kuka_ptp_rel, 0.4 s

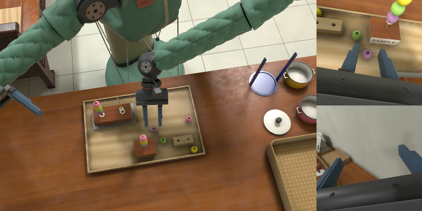R joints 4 73 52 118 -84 60 -5, 561 -607 489, 93 37 -7, 38 -92 14, 110. L joints 117 0 -112 123 -133 64 110, 563 -286 59, 64 -40 -65, -53 -85 0, 38. Torso joints 469. Camera 886 -469 1048, -34 22 -91, 56 83 -1

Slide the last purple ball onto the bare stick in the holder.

R: PTP_REL {A1 -0.02, A2 0.05, A3 -0.07, A4 -0.03, A5 0.00, A6 -0.07, A7 0.00}
L: PTP_REL {A1 -1.84, A2 -0.30, A3 -0.74, A4 -0.75, A5 -1.73, A6 -0.03, A7 0.39}
